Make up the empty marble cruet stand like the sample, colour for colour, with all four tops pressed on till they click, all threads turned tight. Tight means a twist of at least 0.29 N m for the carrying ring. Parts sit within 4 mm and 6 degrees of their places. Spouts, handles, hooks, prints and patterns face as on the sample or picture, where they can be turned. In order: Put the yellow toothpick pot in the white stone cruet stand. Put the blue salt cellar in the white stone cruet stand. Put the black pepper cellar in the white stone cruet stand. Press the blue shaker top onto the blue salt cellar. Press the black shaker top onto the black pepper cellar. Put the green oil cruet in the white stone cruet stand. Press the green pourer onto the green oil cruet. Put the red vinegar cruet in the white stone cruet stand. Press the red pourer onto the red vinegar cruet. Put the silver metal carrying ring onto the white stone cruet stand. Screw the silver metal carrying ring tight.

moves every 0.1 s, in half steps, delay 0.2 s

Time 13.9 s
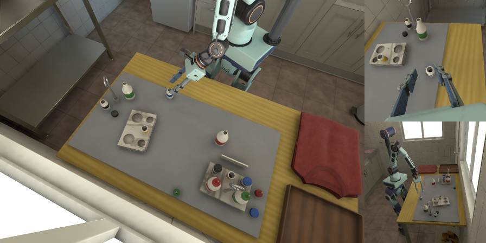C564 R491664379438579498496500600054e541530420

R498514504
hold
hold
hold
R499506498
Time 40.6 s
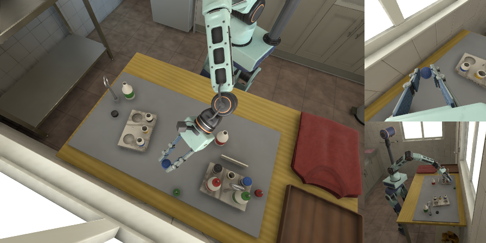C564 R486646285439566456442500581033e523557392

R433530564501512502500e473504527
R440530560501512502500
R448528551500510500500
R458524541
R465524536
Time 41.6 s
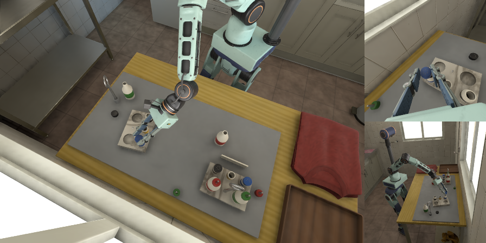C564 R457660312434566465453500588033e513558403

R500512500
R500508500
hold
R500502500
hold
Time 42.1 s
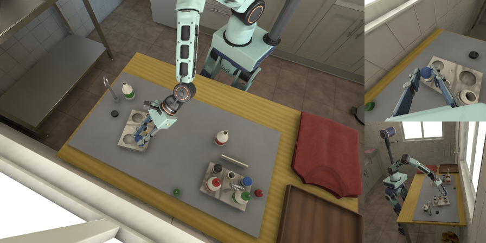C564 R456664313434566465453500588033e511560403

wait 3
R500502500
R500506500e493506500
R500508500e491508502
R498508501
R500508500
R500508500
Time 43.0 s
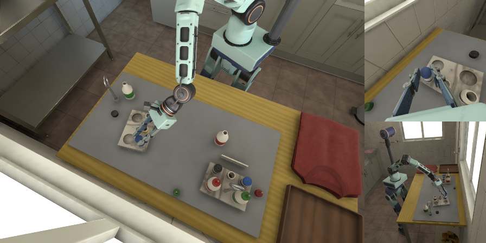C564 R456666313434566465453499588033e510561403

R500508500
R500506500
R502504499
hold
hold
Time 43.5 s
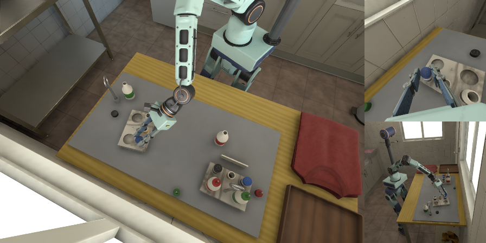C564 R456668313434566465453499588033e510562402

hold
R500506500
R500512500502500499500
R501516502
R501520502
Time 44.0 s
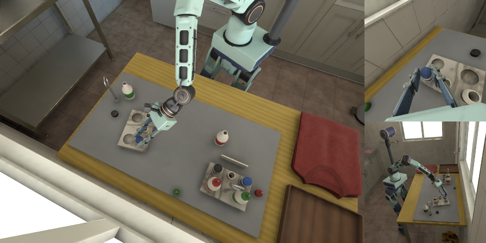C564 R456668313434566465453499588033e510563402

R501526502502500496500
R501530502
hold
hold
hold
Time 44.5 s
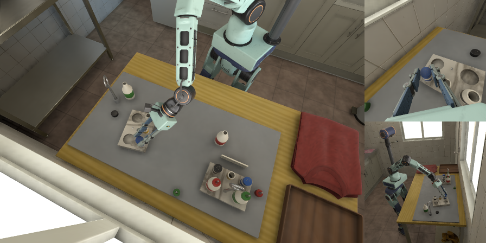C564 R456668313433566465453499588033e509563402

R500514500502500496500
R500502500500500497500
R500494500
R500490500
R500490500
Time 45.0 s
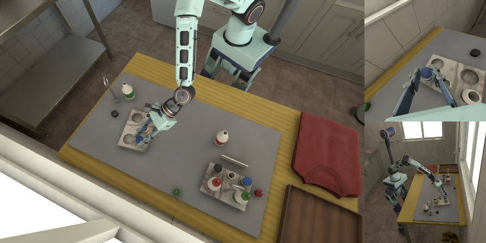C564 R456668313434566465453499588033e510563402

R500494500
hold
hold
hold
R500504500
R500508500
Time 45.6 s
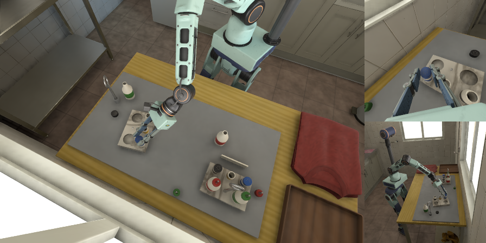C564 R456667313434566465453500588033e510562402

R502508499
R502506499500500500512
R500504500
hold
hold
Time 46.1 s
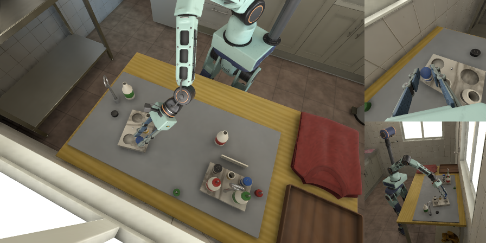C564 R456668313434566465453499588040e510562402

R500500500
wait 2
R501492502
R502482503
R502468509e506478515
R497458517500500500509e509470526
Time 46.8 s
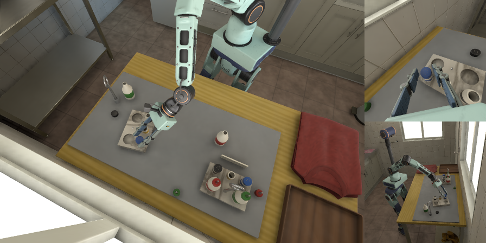C564 R456668313434566465453500588045e510562402

R481462539502504499500e506468535
R461478559502506499500
R441502571500508497500
R433522577500512497500
R430532577500514497500e472512533
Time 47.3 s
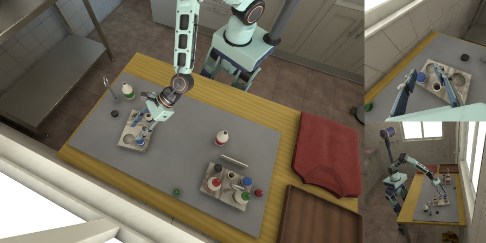C564 R453659321433567467455499589054e512555409

R432534576500512497500e469518533
R428532578502512499500e473518530
R433532574502512499500e475518526
R439534565502512499500e474522522
R446538552502508499500e475528516
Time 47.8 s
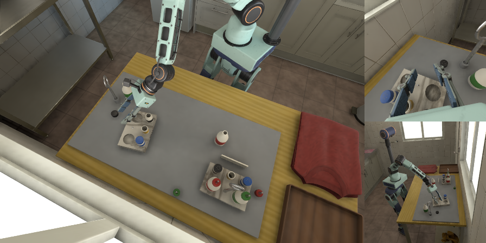C564 R434667343432569475465500594054e505558418

R458538534502504499500e477530509
R471532519
R486522505
R493514500
R499508498
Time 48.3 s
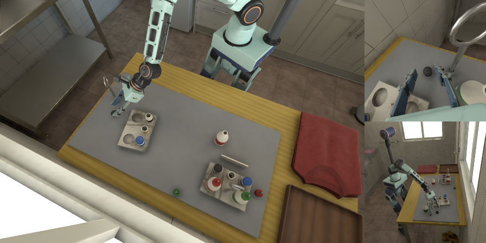C564 R421676355431570480471499596054e499565422

hold
hold
hold
hold
R497504500
R494512499
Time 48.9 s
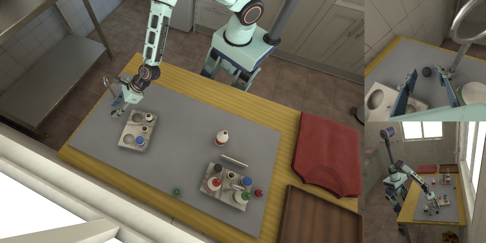C564 R420678355431570480471499596054e498566422

R490522497
R489526496
R493524498
R494514499
R497508500
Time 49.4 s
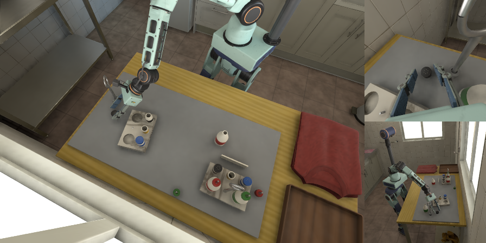C564 R418683354431570480471499596054e496570421

hold
hold
R500498500500500500467
hold
R500500500
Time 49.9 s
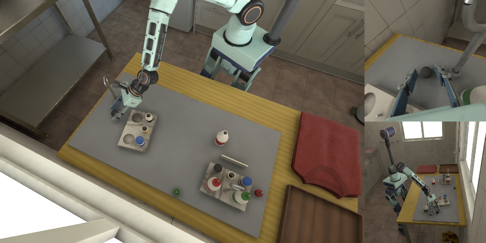C564 R417684354431570480471499596054e495572420

hold
hold
hold
hold
hold
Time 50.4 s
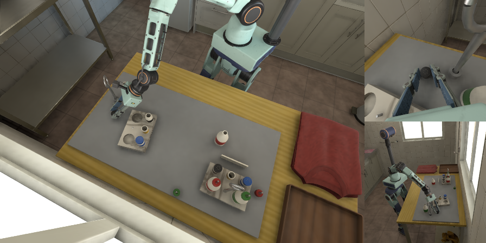C564 R417684354431570480471499596033e495572420

R500492500
R501482502
R507468500
R518456497
R540448490500494500500
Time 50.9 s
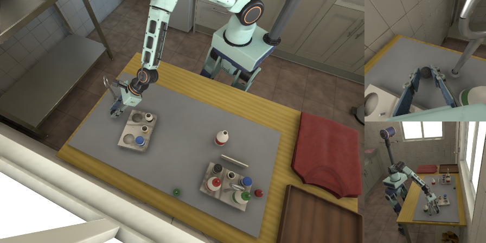C564 R418682354431570480471499596033e496570421

R564450485499486498500e528448524
R583454481499478498500
R593458481499476498500
R592462479500476500500
R587466480500476500500
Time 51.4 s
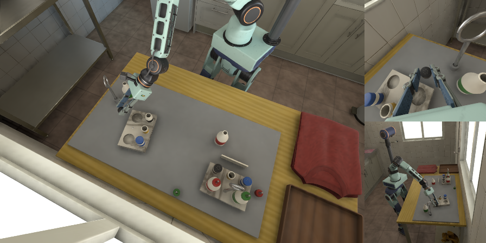C564 R433669351434570471460500592033e503558425

R576472481500478500500
R565476484502478499500
R555482487502482499500
R549490489500486500500
R538500491500492500500
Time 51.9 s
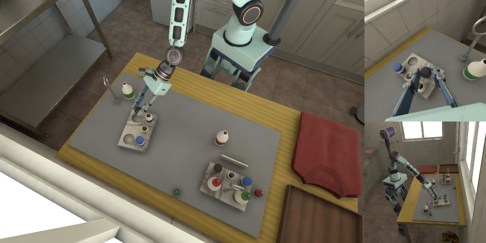C564 R455661346442570459442499581033e512546429

R532508493500496500500
R521514495
R509518498
R502518499
R500514500
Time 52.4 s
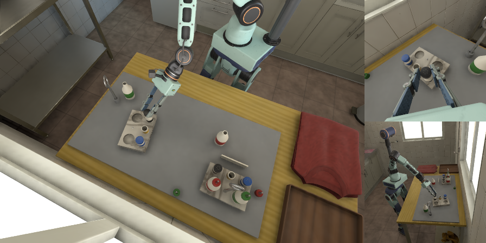C564 R463662344444570456437499578033e514545429

hold
R500504500
hold
hold
hold
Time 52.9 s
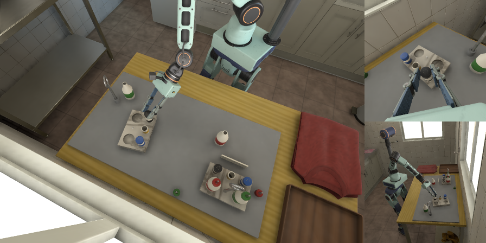C564 R463665344444570456437499578033e511547429

hold
R500502500
R500506500
R498508501
R498508501
R500508500
R500508500
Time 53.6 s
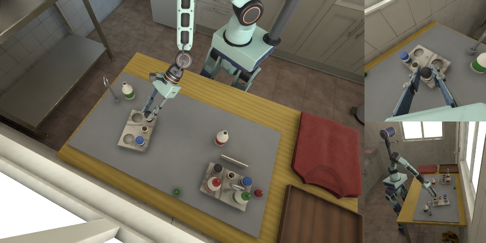C564 R463666344444570456437499578033e510548429

R500508500
R500508500
hold
hold
hold
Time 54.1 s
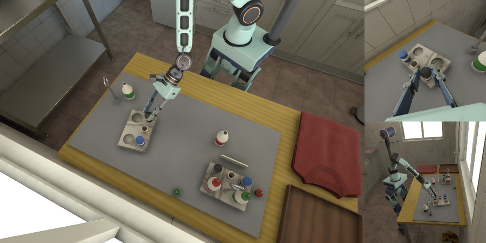C564 R463668344444570456437499578033e509550428

R500506500
R500514500
R501520502502500499500
R501524502e484516499
R501524502502500496500
hold
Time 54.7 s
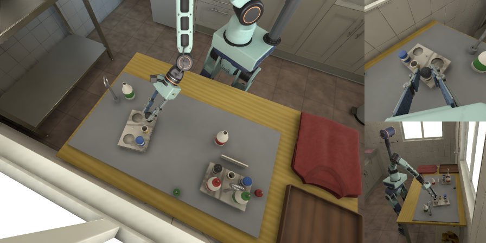C564 R463669344443569456437498578033e508551428

hold
R500512500
R500500500502500499500
R500496500502500499500
R500490500
